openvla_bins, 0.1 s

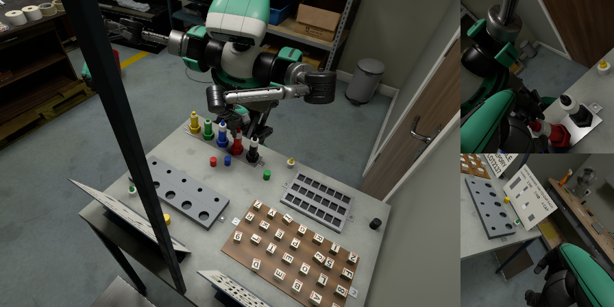R -427 -212 944, -3 67 74, 0 74 -67, 17, tips 15 24 124, 15 69 125, 6 43 74, -10 40 66, -22 39 60. L 30 -77 972, -4 67 74, -65 55 -52, 22, tips 14 -27 124, 24 -64 126, 6 -65 125, -10 -43 56, -22 -41 51. Base. Camera 1639, 3 -67 -75

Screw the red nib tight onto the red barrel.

128 128 128 128 128 128 45 128 128 128 128 128 128 128 128 128 128 128 128 128 128 128 128 128 128 128 123 123 64 128 128 128 128 127 128 128 127 128 128 128 128 128 128 128 128 128 128
